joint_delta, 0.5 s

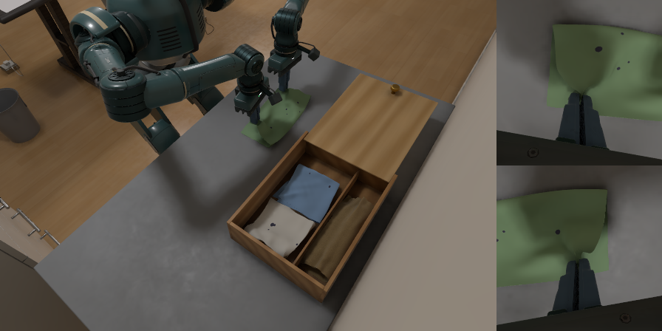R joints 104 24 -106 107 -79 74 72, 404 -40 47, -1 7 -100, 13 -99 -7, 3. L joints 100 41 -101 117 -85 79 75, 393 121 48, 1 -6 -100, 0 -100 6, 3. Torso joints 259. Base. Camera 841 -560 739, -40 43 -80, 79 62 -6

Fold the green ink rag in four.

R484500486522474480521502 L479506485525467481528503 B500500500
